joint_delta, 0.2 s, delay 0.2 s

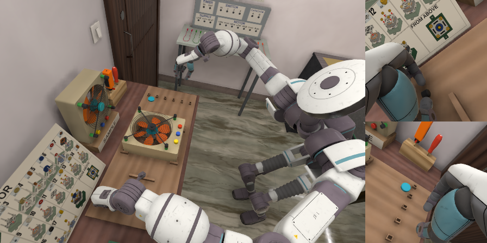R joints 152 88 -93 123 73 -87 53, 620 -490 1016, -1 -1 -100, 94 -35 0, 13, tips 22 34 153, 23 82 154, 9 54 93. L joints 125 30 -88 66 78 -54 13, 1015 138 842, 2 3 -100, -91 41 0, 14, tips 24 -34 133, 26 -83 136, 9 -54 93. Torso joints 266. Base. Camera 860 443 1697, -20 -64 -74, -98 17 11

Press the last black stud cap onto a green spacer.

R500500500500500500500501t500500500i500500500m500500501 L538481426559331467588501t500500500i500500500m500500499
